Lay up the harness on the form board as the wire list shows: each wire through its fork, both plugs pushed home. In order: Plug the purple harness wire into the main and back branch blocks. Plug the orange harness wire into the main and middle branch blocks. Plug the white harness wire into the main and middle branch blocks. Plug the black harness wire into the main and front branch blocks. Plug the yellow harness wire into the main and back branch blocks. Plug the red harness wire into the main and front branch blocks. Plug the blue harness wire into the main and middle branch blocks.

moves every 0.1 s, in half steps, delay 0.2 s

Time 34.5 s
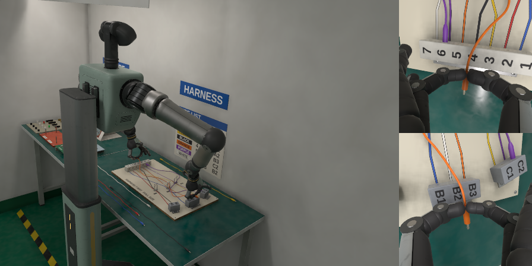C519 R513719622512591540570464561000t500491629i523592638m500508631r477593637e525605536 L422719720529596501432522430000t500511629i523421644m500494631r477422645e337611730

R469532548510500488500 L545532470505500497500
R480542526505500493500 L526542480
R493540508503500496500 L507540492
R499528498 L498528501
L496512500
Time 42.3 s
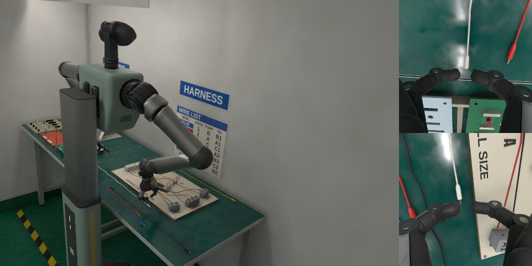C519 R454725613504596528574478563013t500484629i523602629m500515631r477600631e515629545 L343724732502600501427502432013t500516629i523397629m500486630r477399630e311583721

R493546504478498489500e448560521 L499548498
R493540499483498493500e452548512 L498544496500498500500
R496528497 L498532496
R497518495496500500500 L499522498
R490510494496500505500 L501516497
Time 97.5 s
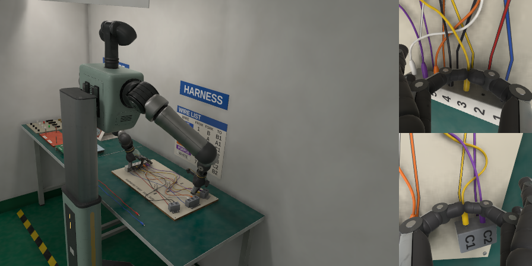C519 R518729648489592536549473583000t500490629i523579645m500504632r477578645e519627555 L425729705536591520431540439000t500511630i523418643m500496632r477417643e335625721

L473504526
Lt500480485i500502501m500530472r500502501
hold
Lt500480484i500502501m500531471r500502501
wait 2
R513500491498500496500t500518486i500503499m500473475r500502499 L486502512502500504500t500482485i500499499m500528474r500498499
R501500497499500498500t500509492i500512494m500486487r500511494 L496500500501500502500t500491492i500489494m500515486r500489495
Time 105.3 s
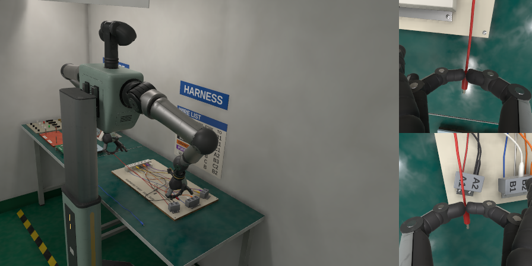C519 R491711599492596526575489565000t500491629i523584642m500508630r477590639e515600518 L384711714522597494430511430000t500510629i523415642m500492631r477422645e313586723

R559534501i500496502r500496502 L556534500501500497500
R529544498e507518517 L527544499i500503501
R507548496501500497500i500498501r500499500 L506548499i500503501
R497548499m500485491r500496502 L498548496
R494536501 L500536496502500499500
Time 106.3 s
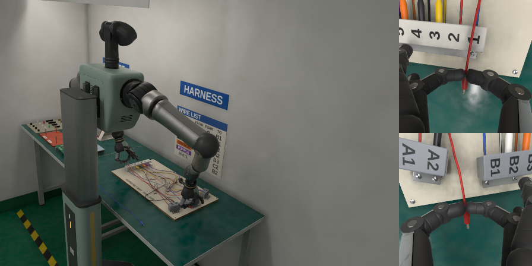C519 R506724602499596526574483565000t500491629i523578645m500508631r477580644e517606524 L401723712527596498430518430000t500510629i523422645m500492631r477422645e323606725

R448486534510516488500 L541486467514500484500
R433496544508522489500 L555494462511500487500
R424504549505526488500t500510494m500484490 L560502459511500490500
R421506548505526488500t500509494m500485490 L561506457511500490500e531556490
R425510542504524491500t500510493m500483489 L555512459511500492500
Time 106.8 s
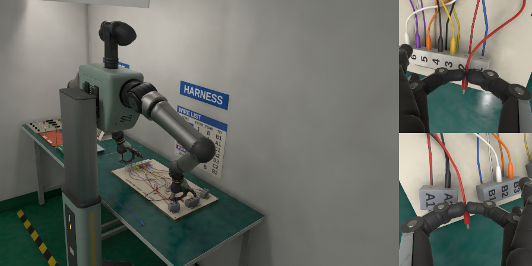C519 R494720611513593534579470553000t500491629i523578645m500508631r477578645e514611523 L412719705539592509434535433000t500510629i523422645m500492631r477422645e322609723

R442528528503520494500t500512492m500480486e470574541 L541526471510500493500
R463542515502514495500t500511493i500498501m500483488r500499500 L522540482504500495500
R483542507t500509494m500485490 L511542494
R497532499i500499500 L500532500
R503516496 L497516499
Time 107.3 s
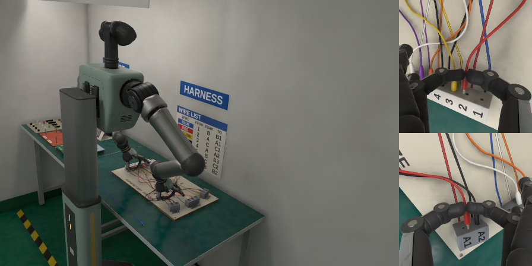C519 R479727620525591533585463537000t500491629i523578645m500508631r477577645e506631533 L423726697544588515436543436000t500510629i523422645m500492631r477422645e329623719

R501502497 L497502499
hold
hold
hold
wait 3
R497494495 L496496500507496505500
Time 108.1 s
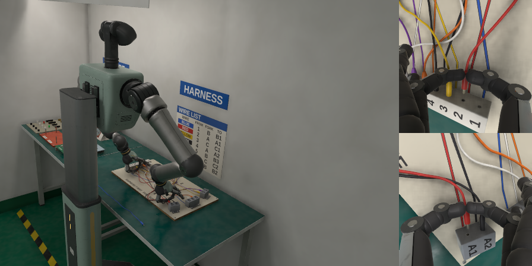C519 R479730619525591533585463537000t500491629i523577645m500508631r477577645e505633534 L423730697544588515436543436000t500510629i523422645m500492631r477422645e330626718

R495492491499502498500 L492494502515494510500
R497494490497502499500 L492496502513496511500
R498498492 L493500504508498507500
R503502492 L496502505506498503500
R503504494 L496504505
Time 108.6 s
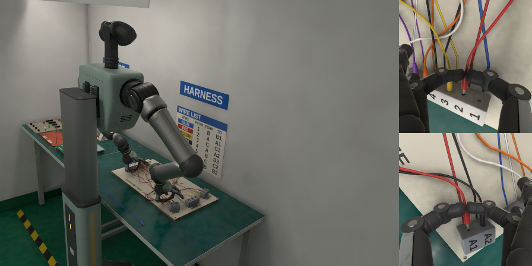C519 R479729618526591532586463536000t500491629i523577645m500508631r477577645e505633534 L422729698538590523435544437000t500510629i523422645m500492631r477422645e331627717

R503502494 L496502505500500500500
R503500492 L494500506
R503498489 L492498506
R502498487 L490498507
Rt500511493i500501500m500482488r500501500 L492498506t500490494m500516490
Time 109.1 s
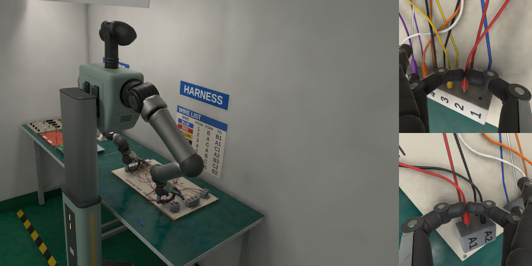C519 R480730616526591532586463536000t500491629i523577645m500508631r477577645e505632532 L421730700537590525435544438000t500510629i523422645m500492631r477422645e331628717

Rt500513491m500480485 Lt500488492m500519487
R501498493t500515489m500477482 Lt500486490m500521484
Rt500516488m500475480 Lt500484489m500524482
R503500492t500519485m500471475 L493498504t500482486m500527477
R504500486496502497500 L489500508505500504500t500481486m500528476
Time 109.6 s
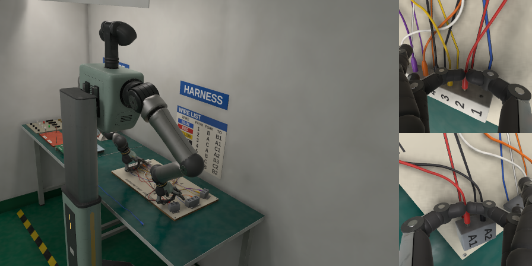C519 R480729616526591532586463536000t500492629i523578645m500508631r477578645e505631532 L420730700537590525435544438000t500510629i523422645m500492631r477422645e330627717

R506500481 L484500513508500507500
R510500477495502498500 L482500517508500507500m500529476
R512502471494502497500 L483500518
R515502467 L480500522505500504500
R515504465494506497500 L475500525507498505500
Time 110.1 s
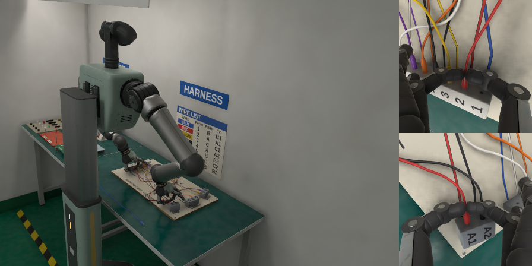C519 R481729615526591531585463538000t500492629i523578645m500507631r477577646e506631531 L419730701535590527434544439000t500509629i523422645m500492631r477422645e331627717

R515504465 L475500525
L475500525505498504500t500482486i500499500m500528477r500499499
hold
Lt500481485m500529475
hold
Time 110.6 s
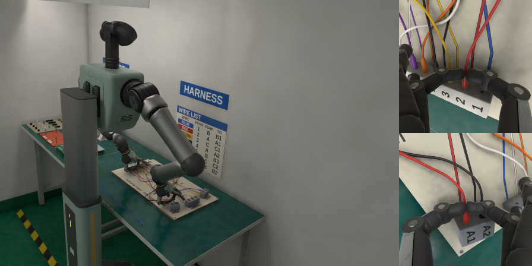C519 R481729614526592531583463541000t500491630i523578645m500507632r477576646e506631531 L419730702534590528433544440000t500509630i523422645m500492632r477422645e331627717

hold
R507502483499506498500t500518486i500502499m500473477r500504498 L487500514503498501500t500489493m500517489
R502500495500502500500t500508493i500512494m500485488r500505498e506496503 L496498502502500499500t500501500m500501500
R499498498501502502500t500497499i500517490m500501497r500515492 L498498501m500500501
Rt500492500i500517490m500507499r500522486 Lm500499500
Rt500492500i500513491m500508499 Lt500501500
R498494496500500500500t500492500i500510492m500508500r500513490 L498496501t500502499m500499499
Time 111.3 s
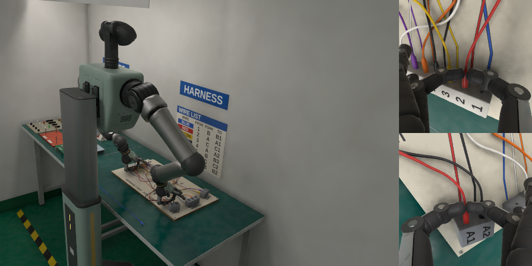C519 R481729614526591531583462541000t500491629i523587641m500507631r477582643e506630532 L419729701534590528433545440001t500510630i523421645m500491632r477421644e331628716

R494474494t500497500m500503501r500507495 L494476497t500506499i500498499m500495499r500499499
R490454489 L485454492498500501500t500508499i500488493m500493499r500489494
R482452478497498504500t500501500i500503497m500499500 L460448489496500505500t500506499i500484491m500495499r500483490
R475462466495494507500 L435458489493498508500t500502500i500484490e465442516
R470476455496490509500 L414474487491498509500i500487490r500489493e463436515
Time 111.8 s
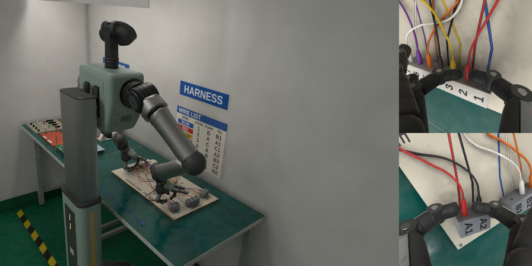C519 R480724613526591531583463541015t500483629i523600632m500515631r477603629e507628530 L418724701534590528433544440010t500515629i523419643m500487631r477420643e328624718

R465490451495488512500i500504496 L402490486490500512500i500491493m500501500r500492494
R461498448493488513500 L395500485489500513500t500499500r500493495
R461500448493490513500 L397500489489498513500i500496497r500495496
R462500445493490513500 L394500488489498513500r500497497
R462500445493488513500 L396498487489498513500
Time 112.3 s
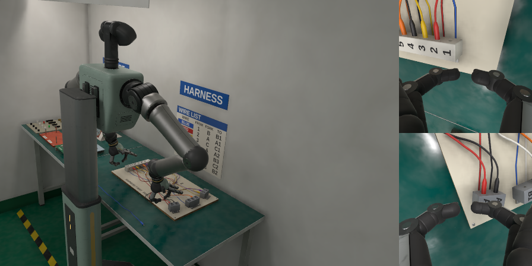C519 R472719602515595528582472550013t500484629i523600631m500515630r477602630e509620522 L395719698525595521430533437014t500517629i523398630m500485631r477401632e318608720

R462500445493488513500 L396498487489498513500r500497498
R463498447493488513500 L396498487490500515500
R464498449493488513500 L397498489490500515500r500496496
R463500447493490513500e506478494 L397500489489498513500r500499499
R463504452492490511500e504488498 L403504488490498512500
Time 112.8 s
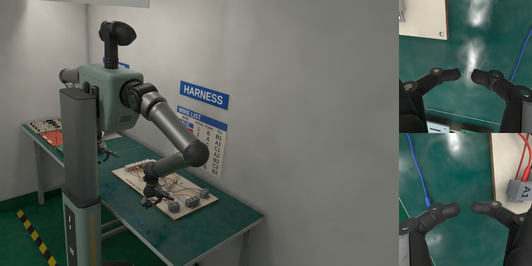C519 R461719587501597523579485560013t500484629i523600631m500515630r477602630e508612517 L366719695513599511428517433013t500517629i523397629m500486631r477399630e311591720

R467510459491490509500 L411508490490498512500
R471520470489492506500 L435520492493500508500
R480526488490496498500 L463528495496500505500
R489518497 L485520497
hold
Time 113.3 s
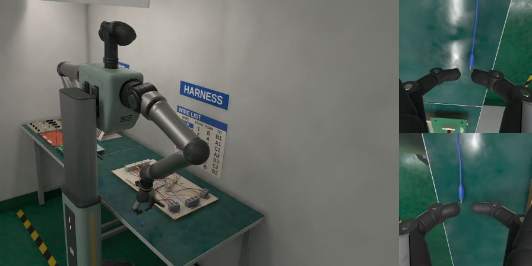C519 R451721576490598514574497568013t500484629i523600631m500515630r477602630e509611516 L341721693502600503427504431013t500517629i523397629m500486631r477398629e309583720

hold
hold
hold
R497520504493504495500 L502520499
R497542506488508490500 L502540499
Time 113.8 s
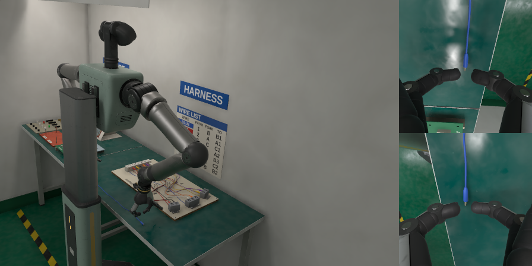C519 R450724575492599512573498568013t500484629i523600631m500515630r477602630e508614517 L339724692502600501427502431013t500517629i523397629m500486631r477398629e309585720

R495550507486510487500 L502550499498498501500
R495548507487510489500 L500548500
R496538505492506493500 L499538498
R498526501 L501526497
R499520498 L501520497
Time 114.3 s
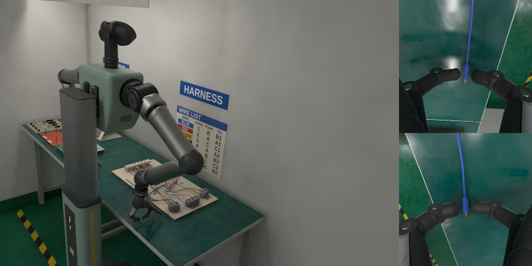C519 R449734577500600503578498563013t500484629i523600631m500515630r477602630e504626523 L340734692501600501428501431013t500517629i523397629m500486631r477398629e311594719

R501516497500500500500 L499516498
R502512499
Ri500502498m500500501 Lm500500501
Rt500500501m500497500 Lt500499500m500502499
Rt500504499i500499501m500492497r500498502 Lt500497499i500503503m500507498r500505504
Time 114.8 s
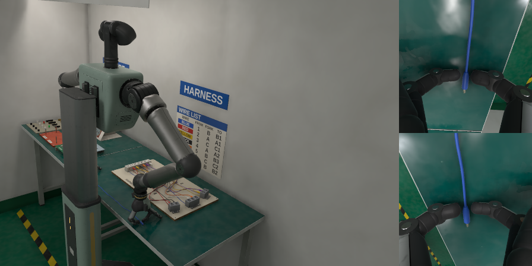C519 R449738577501600501578498562012t500485627i523601631m500515629r477602630e502629525 L340738692501600501428501431012t500516628i523397629m500486630r477398629e311598718

Rt500507497i500496504m500486493r500495504 Lt500494498i500506505m500511495r500506505
R504504498t500508497i500493506m500487493r500492507 L502504499t500492497i500508506m500513494
R504500498t500507498i500492507m500490495 L500500500t500492498i500507506m500511495r500506505
R501500497t500507498m500491496r500494505 L499498498t500493498r500506505
Ri500491506r500494505 L498500496499500503500t500493498i500506505m500511495r500506505
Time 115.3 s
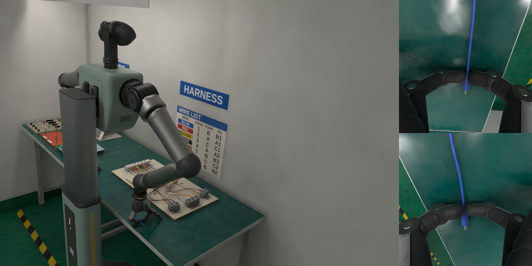C519 R449738577502600502578497562001t500488625i523599632m500507626r477599632e502629525 L340739692502600502428502431002t500512626i523399631m500493627r477399631e311599718

R497502495t500507498i500492506m500489495r500493505 L498500496t500492497i500507505m500512493r500506505
Rt500508497m500488494r500492506 Li500508506m500513493r500506505
Lt500491496i500506505m500514492r500506505
Rt500509496i500494504m500487493 Li500506505r500506505
R495500491t500511494m500484489 L496498497t500489494m500517489r500508506
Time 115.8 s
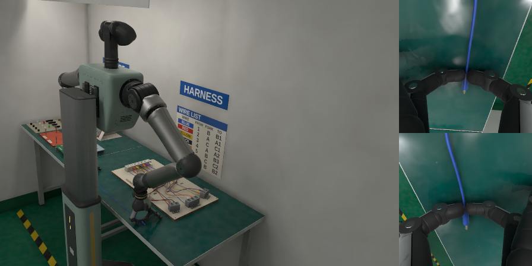C519 R450738578503600503578496562000t500490627i523595636m500507629r477595635e503629525 L340738693502600502428503430001t500511627i523402633m500492629r477402633e311599718

R499478494505498509500t500516489i500495504m500476481 L501476497495500498500t500484489i500508506m500525481r500508506
R503450496512496514500t500517488m500474479 L506448499491500491500t500483488i500508506m500526479r500508506
R511422503520494517500t500517488e532418463 L514420504491498487500t500484489m500525480
R518408509525494518500t500516489i500501499m500476481e533398460 L520406508489498483500t500483489i500503502m500526480
R537410519526496516500t500517487m500473478 L538410516489498483500t500482488m500527478
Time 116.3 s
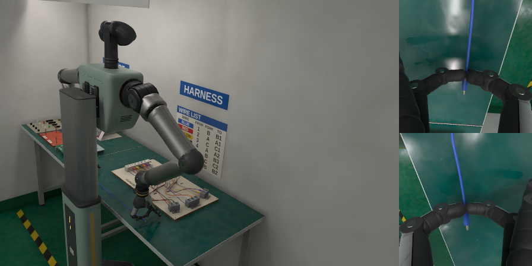C519 R450730578497600509577497564000t500491628i523588641m500507629r477590640e505624522 L341731693506600498428504430000t500509628i523409639m500493630r477409639e310593719

R555426527522496511500 L556428525493498486500
R577452539513498507500 L576452537494498489500t500483488i500501500m500526479r500501501
R589480544505500502500t500516488i500503498m500474480 L589478544499500494500t500485490i500501501m500524482
R597494546501500497500t500515490m500477483r500499501 L598494548t500488492i500504502m500520486r500502501
R597500546499500494500t500512493i500502499m500481488r500497502 L598498548501500497500t500492495i500505503m500515491
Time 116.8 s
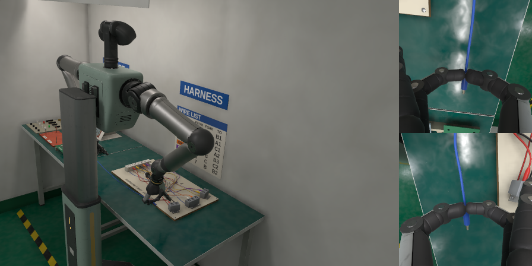C519 R464711585486595526575493565000t500491628i523585643m500507630r477589640e512599514 L356712699519598492430508429000t500509628i523412641m500492630r477411640e310573720

R594502545499500494500t500508495m500486491 L592500546501500497500i500503502
R594500545499500494500t500509495i500503498m500486491r500499500 L591500545504500498500i500502501r500502501
R594500545497500495500 L594498545504500498500
R593500544497502495500 L594498545t500491494i500499499r500503501
R594500545499502494500 L595500547502500499500i500500499r500503501
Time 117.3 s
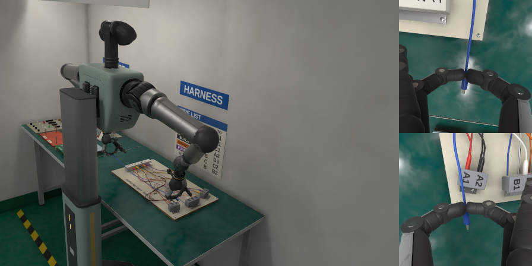C519 R491711598491596525575490566000t500491629i523586642m500507630r477586642e516598519 L382712712521598493430510429000t500509629i523416643m500492631r477414642e313586723

R593502544499500494500e521512536 L594500545504500498500i500501500r500503501e551560520
R588506542499500494500i500504498r500506496 L588506542i500503501r500504502
R581514538 L580514539504502498500i500505502r500505502
R551534523498500496500 L551534523
R522550507 L522548511501500497500
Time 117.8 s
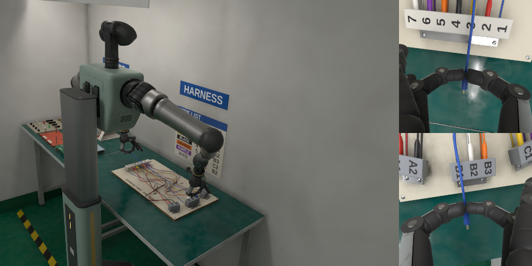C519 R516713610496597524575487565000t500491629i523586642m500507631r477583644e521602528 L408713725522597495430512429000t500509629i523418643m500492631r477419644e325603727

R504556498t500510494i500499500m500484490 L501554502
R498546496 L496546497t500490493m500516489
R490526503502500499500t500509494i500498501m500485490 L503526492502500499500t500491494m500515490
R486500512i500496502 L510502485504500495500
R485482515504500498500i500495503 L514482484508500489500
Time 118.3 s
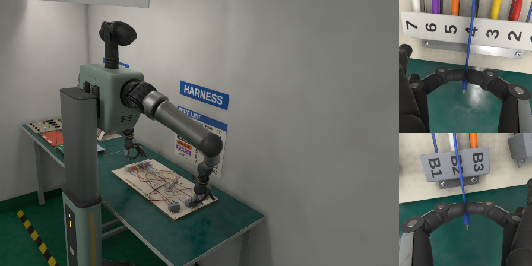C519 R521725612496597523575487565000t500492629i523587641m500507631r477584643e522610534 L413725727523597495430513430000t500509629i523422645m500492631r477422645e332613727

R483472516505500497500 L512474480510500485500
R474472518506500499500 L510472468514500484500
R463478524506500499500 L510478447514500484500
R449490532504500498500 L509490427513500486500t500490493m500516489
R438500537504500498500e502524529 L508500412511500487500t500491494m500515490
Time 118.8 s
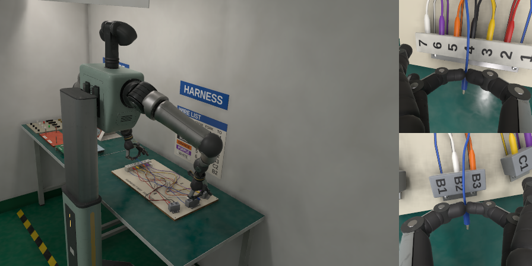C519 R516720618498596527574483565000t500491629i523582644m500507631r477584643e522610534 L417720721534594504432527432000t500509629i523422645m500492631r477422645e328611725

R433504540 L508506403511500490500t500490493m500516489
R438508537504500498500 L508508408511500490500t500491494m500515490
R448522530 L505522423509500491500
R463538520 L500538444508500494500t500490493m500516489
R481542508502500499500 L497542472t500491494m500515490e512536480
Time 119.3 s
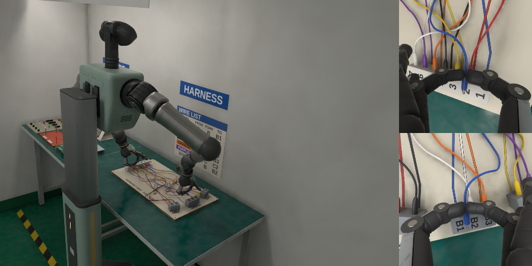C519 R500721628499595530574481564000t500491629i523582644m500507631r477584643e521616540 L419721698543589513436540435000t500509629i523422645m500492631r477422645e324618719

R495538498 L496538493
R503520496 L499520503
L498506501
hold
hold
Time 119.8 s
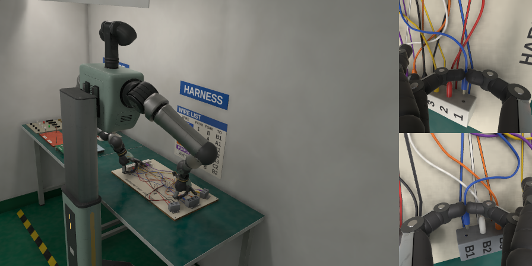C519 R497730629499595531574480564000t500491629i523582644m500507631r477584643e519623543 L419730693545588515436543436000t500509629i523422645m500492631r477422645e326626714

R497494495496500497500 L495494498506498506500
R497492490492500493500 L490492498512496510500
R498494492494498492500 L493494499512496510500
R501498493495498496500 L494500501508498507500
R503502494 L495502503
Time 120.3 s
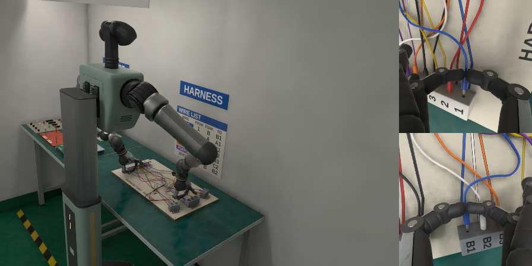C519 R497729628502596528573480565000t500491629i523582644m500507631r477584643e519623544 L417729693540589521436544437000t500509629i523422645m500492631r477422645e326627714

R504504495 L496504505
R505504493 L495502507
R506500490 L492500506
R506498490 L489498506
R506498490t500510493m500484489 L489498508t500490493m500516489
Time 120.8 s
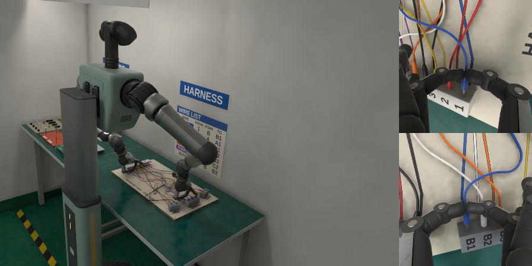C519 R498730627503596526573480566000t500491629i523582644m500507631r477584643e519623544 L416729695538589523435544438000t500509629i523422645m500492631r477422645e327628713

R504498491t500512492m500481487 Lt500488492m500519487
R503498494t500514490m500478484 Lt500486491m500522484
Rt500515488m500476481 Lt500484489m500524481
Rt500517487m500474478 Lt500483487m500527478
Rt500519485m500471475 Lt500481485m500529475
L495500503
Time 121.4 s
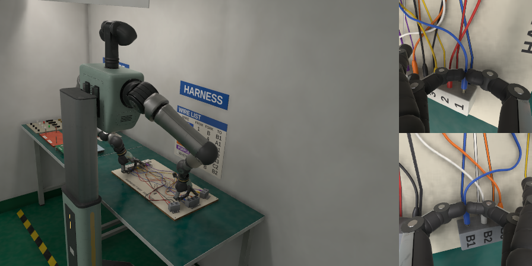C519 R499729626503596527573480566000t500492629i523582644m500507631r477584643e519622543 L416729695539589523435544438000t500509629i523422645m500492631r477422645e326627714

L501500497500498500500
L505500493500498500500
L510500488500498500500t500483487i500501501m500527478
Lt500486490i500503501m500523483r500503501
Lt500490493i500505502m500518488r500504502
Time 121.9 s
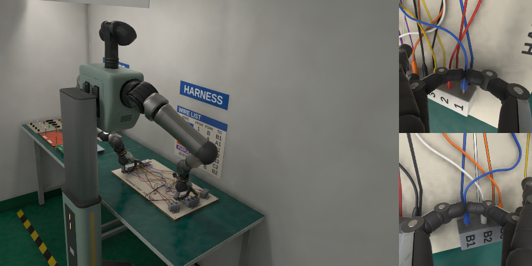C519 R499729626503596526573480566000t500492629i523582644m500507631r477584643e519622543 L417729694538590523436544437000t500509629i523422645m500492631r477422645e326628713

Lt500491494i500503501m500516490r500503501
Li500499500r500500501
Lr500498499
L497496499494502494500
L496496500490506489500
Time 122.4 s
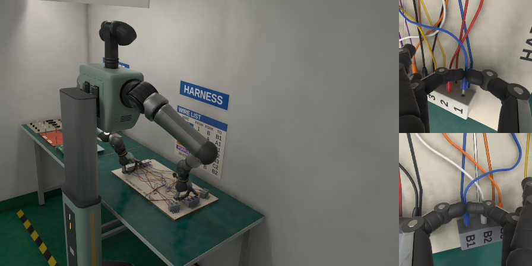C519 R499729626503596526573480566000t500492629i523582644m500507631r477584643e519622543 L417729693538590523436544437000t500509629i523425646m500492631r477425646e327629713

L493498504491506491500
L496502505
L496502505
L496500505
L492498506
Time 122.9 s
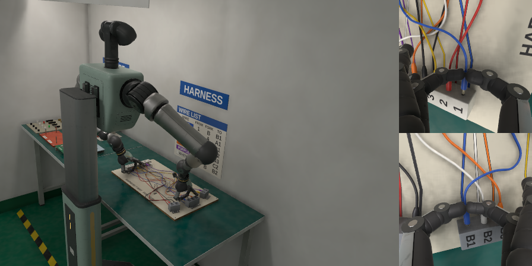C519 R499729626503596526573480566000t500492629i523582644m500507631r477584643e519622543 L417729694544588517436544437000t500509629i523423646m500492631r477423645e325625714

L490498507t500491494i500499499m500515490r500499500
L491498505t500494496i500497498m500511494r500497499
Lt500496497i500492496m500507496r500492497
Li500489494r500489494
Li500489494m500508495r500489494
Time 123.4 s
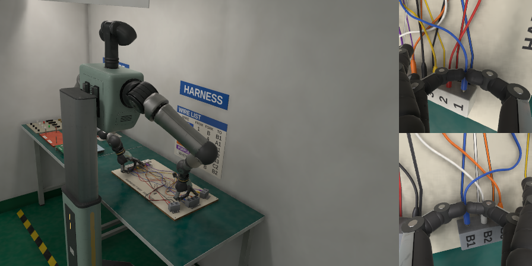C519 R499729626503596527573480566000t500492629i523582644m500507631r477584643e519622543 L416730696544588517436544436000t500509629i523423645m500492631r477422645e324624715

L495500503t500495497i500491495m500509495r500492495
R508500489499504498500 L492500506504498503500t500494496m500510494r500494496
R512500485496506497500 L488500511505498504500i500496498
R517500480495504496500 L484500513505498504500t500493496m500511493
R519500476 L483502518
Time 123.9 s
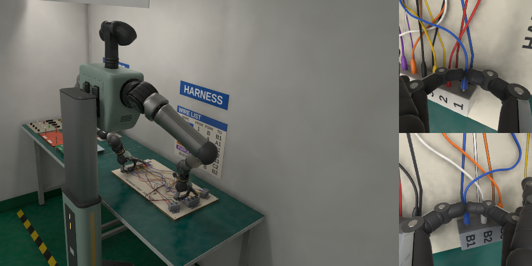C519 R499729626503596527573480565000t500492629i523582644m500507631r477584643e519622543 L415729696543588517436544436000t500510630i523409638m500492632r477409638e324624715

R517500477496502497500 L480502517504500503500t500492495i500501500m500513492
R522502473495502496500 L479502520505500504500t500491494m500514491r500501501
Rt500518486m500473477 L482502517
R523502474495502496500t500516488i500501499m500476481r500505497 Lt500490493i500501501m500516489r500502501
Rt500514490i500502499m500479484r500506496
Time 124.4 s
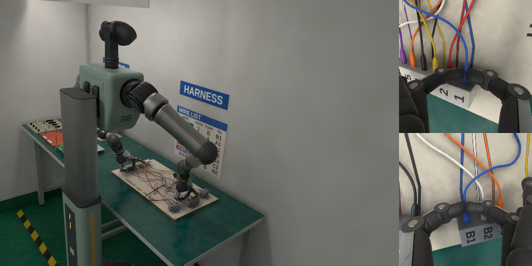C519 R500729625504597525574480565000t500492630i523582644m500507632r477585643e519622542 L413730698542589519436544437001t500510630i523408637m500491632r477407637e323623715

Rt500512492i500503498m500482487r500507495 Lt500489492i500502502m500518488r500502501
Rt500509494i500504497m500485490r500506495
Rt500507495i500505497m500489493r500507495 Lt500488492i500502501m500519487r500502501
R519502476t500505496i500506496m500492494r500504497 Lt500491494i500501500m500515490r500501501
R510502485499500498500t500498499i500508495m500500498r500505497 L495500503t500497498i500499500m500506497r500500501
